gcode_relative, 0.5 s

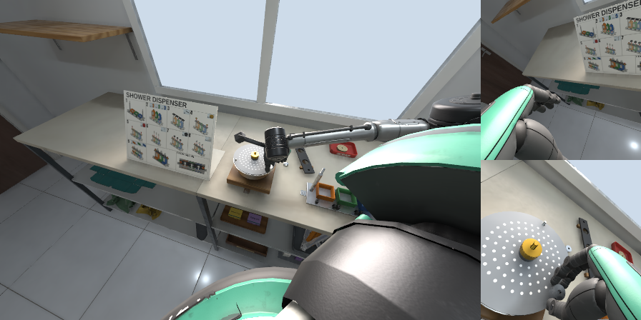R 356 -348 109, 0 0 -100, 58 -81 0, 20, tips 17 29 125, 25 61 126, 6 65 126, -10 42 56, -22 42 51. L 381 197 391, 0 0 -100, -100 0 0, 96, tips 15 12 123, 21 -106 124, 4 -106 125, -13 -107 122, -28 -104 102. Base. Head -32 45. Camera 83 -43 554, 58 -37 -73, -53 -85 2

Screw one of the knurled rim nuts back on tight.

T1 G91 G1 X-2.3 Y0.6 Z0.4 A0.1 B-0.1 C52.3 S33.0
T1 M100 (thumb) -0.6 -2.9 0.8
T1 M100 (index) -1.1 4.5 0.7
T1 M100 (middle) 0.0 3.1 0.7
T1 M100 (ring) 0.2 -1.4 7.6
T1 M100 (little) -0.1 -1.5 6.0
